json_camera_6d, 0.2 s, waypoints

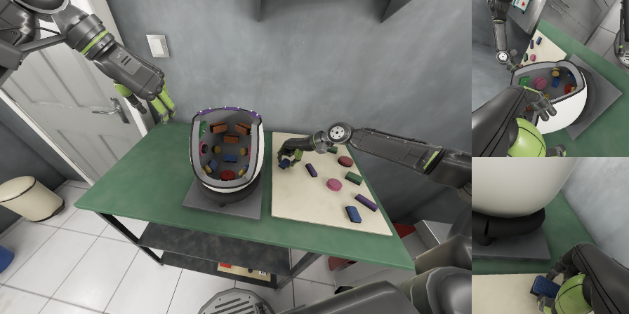R 199 22 642, -21 75 63, -74 -55 40, 12, tips 15 27 124, 15 66 125, 7 44 63, -10 41 56, -22 41 51. L -200 -106 382, -12 40 91, -95 -32 2, 43, tips 15 -18 124, 24 -76 125, 6 -76 125, -10 -40 66, -21 -39 59. Base. Camera 502, 0 -73 -68
{"right": {"position": [0.199, 0.022, 0.642], "rotation": [-0.643, 0.382, -0.664, -0.737, -0.546, 0.399], "gripper": 0.012, "thumb": [0.015, 0.027, 0.124], "index": [0.015, 0.066, 0.125], "middle": [0.007, 0.044, 0.063], "ring": [-0.010, 0.041, 0.056], "little": [-0.022, 0.041, 0.051]}, "left": {"position": [-0.200, -0.106, 0.382], "rotation": [-0.296, 0.861, -0.413, -0.948, -0.319, 0.015], "gripper": 0.043, "thumb": [0.015, -0.018, 0.124], "index": [0.024, -0.076, 0.125], "middle": [0.006, -0.076, 0.125], "ring": [-0.010, -0.040, 0.066], "little": [-0.021, -0.039, 0.059]}, "base": [0.000, 0.000, 0.000]}

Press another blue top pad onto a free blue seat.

{"right": {"position": [0.197, 0.022, 0.642], "rotation": [-0.643, 0.382, -0.664, -0.737, -0.546, 0.399], "gripper": 0.000, "thumb": [0.016, 0.043, 0.120], "index": [0.017, 0.051, 0.121], "middle": [0.007, 0.045, 0.063], "ring": [-0.010, 0.042, 0.056], "little": [-0.021, 0.041, 0.051]}, "left": {"position": [-0.201, -0.107, 0.383], "rotation": [-0.296, 0.861, -0.413, -0.948, -0.319, 0.015], "gripper": 0.044, "thumb": [0.015, -0.019, 0.124], "index": [0.023, -0.076, 0.126], "middle": [0.006, -0.076, 0.125], "ring": [-0.010, -0.040, 0.065], "little": [-0.021, -0.039, 0.058]}, "base": [0.000, 0.000, 0.000]}
